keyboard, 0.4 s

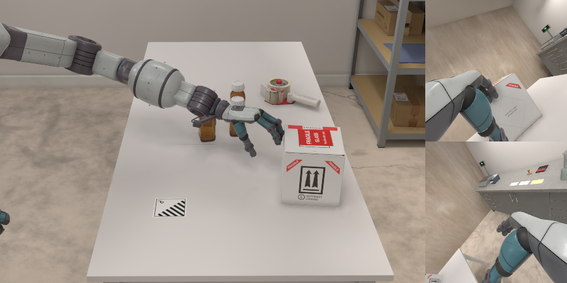R -377 540 791, 60 53 60, 52 31 -80, 119, tips 21 -14 152, 30 130 154, 6 130 155. L 171 913 1590, 59 76 -25, -71 65 29, 84, tips 17 8 153, 30 -99 155, 5 -96 154. Camera 1051, 0 49 87, 100 0 0

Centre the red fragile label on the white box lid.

L> a3 r3 w1 thumb 2 -4 0 index -1 -7 0 middle 1 -8 0
